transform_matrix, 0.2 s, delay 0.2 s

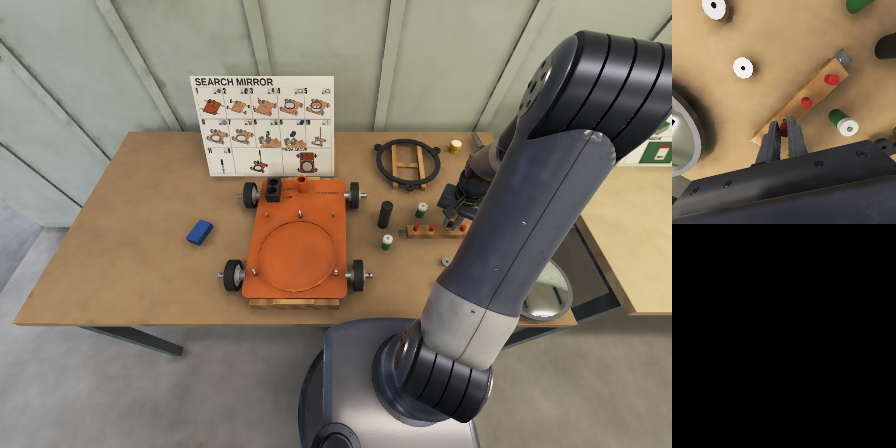R 433 -164 63, 0 0 -100, 49 87 0, 12. Base. Head 0 57. Camera 10 153 716, 54 0 -84, 0 -100 0
matrix: -0.870 0.493 0.001 0.433 0.493 0.870 0.001 -0.164 0.000 0.001 -1.000 0.063; gripper: 0.012
base: 0.000 0.000 0.000
head: -0.001 0.996

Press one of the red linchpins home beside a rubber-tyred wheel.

matrix: -0.998 0.067 -0.006 0.403 0.067 0.998 -0.002 -0.115 0.006 -0.003 -1.000 0.100; gripper: 0.000
